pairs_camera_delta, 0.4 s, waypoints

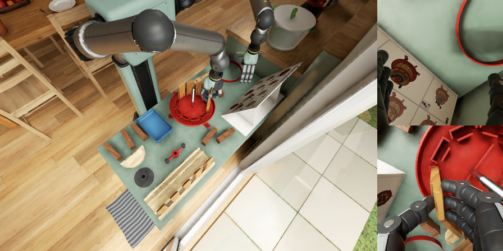R 108 -153 903, -7 44 90, -98 -19 2, 7, tips 0 -14 145, 23 10 146, 0 11 146, -23 11 146. L 337 -329 1044, -1 45 89, 6 -89 45, 126, tips 0 76 145, 23 -74 147, 0 -74 147, -23 -74 147. Base. Camera 912, 2 -45 -89

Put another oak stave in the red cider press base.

R: position x=+0 y=+4 z=+9 grip=-7 thumb thumb_x=+0 thumb_y=+7 thumb_z=-3 index index_x=+0 index_y=-4 index_z=-1 middle middle_x=+0 middle_y=-5 middle_z=-2 ring ring_x=+0 ring_y=-4 ring_z=-1 | L: position x=+0 y=+0 z=+0 | base forward=+0 left=+0 turn_left=+0.0
